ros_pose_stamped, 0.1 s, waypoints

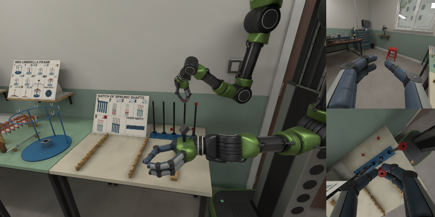R 448 -255 1018, -15 -18 -97, -77 64 -1, 8, tips 0 -13 145, 12 10 146, -12 14 146. L 604 331 1045, 87 49 -8, 49 -87 -3, 16, tips 0 17 146, 12 -16 147, -12 -16 146. Base. Camera 562 679 1364, 1 -92 -40, -100 -1 -2
right_pose: {position: {x: 0.4475, y: -0.2554, z: 1.0179}, orientation: {x: 0.421, y: -0.899, z: 0.053, w: 0.106}}
right_gripper: {position: 0.0076}
right_thumb: {thumb_x: 0.0000, thumb_y: -0.0127, thumb_z: 0.1445}
right_index: {index_x: 0.0115, index_y: 0.0101, index_z: 0.1459}
right_middle: {middle_x: -0.0115, middle_y: 0.0139, middle_z: 0.1463}
left_pose: {position: {x: 0.6036, y: 0.3315, z: 1.0450}, orientation: {x: -0.714, y: -0.176, z: -0.653, w: 0.181}}
left_gripper: {position: 0.0161}
left_thumb: {thumb_x: 0.0000, thumb_y: 0.0171, thumb_z: 0.1457}
left_index: {index_x: 0.0115, index_y: -0.0160, index_z: 0.1469}
left_middle: {middle_x: -0.0115, middle_y: -0.0161, middle_z: 0.1464}
base: {forward: 0.0000, left: 0.0000, turn_left: 0.000}

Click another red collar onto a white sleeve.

right_pose: {position: {x: 0.4458, y: -0.2597, z: 1.0165}, orientation: {x: 0.424, y: -0.895, z: 0.066, w: 0.123}}
right_gripper: {position: 0.0000}
right_thumb: {thumb_x: 0.0000, thumb_y: -0.0025, thumb_z: 0.1405}
right_index: {index_x: 0.0115, index_y: 0.0017, index_z: 0.1428}
right_middle: {middle_x: -0.0115, middle_y: 0.0022, middle_z: 0.1416}
left_pose: {position: {x: 0.6037, y: 0.3317, z: 1.0448}, orientation: {x: -0.715, y: -0.170, z: -0.654, w: 0.178}}
left_gripper: {position: 0.0163}
left_thumb: {thumb_x: 0.0000, thumb_y: 0.0172, thumb_z: 0.1456}
left_index: {index_x: 0.0115, index_y: -0.0161, index_z: 0.1469}
left_middle: {middle_x: -0.0115, middle_y: -0.0144, middle_z: 0.1462}
base: {forward: 0.0002, left: -0.0004, turn_left: 0.001}
